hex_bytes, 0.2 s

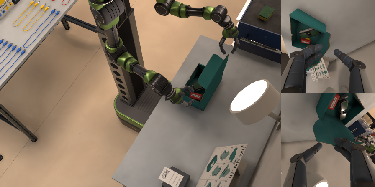R 87 1582 864, 70 65 31, -15 -29 94, 30, tips 0 -24 145, 12 23 147, -12 23 146. L 328 1600 1162, -6 87 -49, 99 1 -10, 30, tips 0 24 146, 12 -23 146, -12 -23 147. Base. Camera 1832, -10 86 49, 99 12 0

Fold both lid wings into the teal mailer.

7A67438A27D39E8590C3C800800800800800800800800800800800800800800800C39800800800800800800800800800800800800
